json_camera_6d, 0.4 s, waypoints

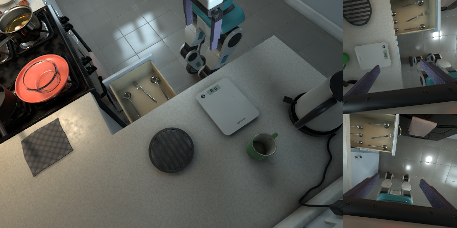R -131 -536 760, 13 38 92, -52 -76 39, 128. L 98 -271 651, 13 38 91, -52 -76 39, 128. Camera 921, -13 -38 -92
{"right": {"position": [-0.131, -0.536, 0.760], "rotation": [-0.842, 0.530, -0.104, -0.525, -0.757, 0.390], "gripper": 0.128}, "left": {"position": [0.098, -0.271, 0.651], "rotation": [-0.842, 0.529, -0.104, -0.524, -0.757, 0.391], "gripper": 0.128}}

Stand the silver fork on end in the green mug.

{"right": {"position": [-0.131, -0.536, 0.760], "rotation": [-0.842, 0.530, -0.104, -0.524, -0.757, 0.390], "gripper": 0.128}, "left": {"position": [0.096, -0.265, 0.655], "rotation": [-0.795, 0.586, -0.161, -0.600, -0.718, 0.353], "gripper": 0.067}}
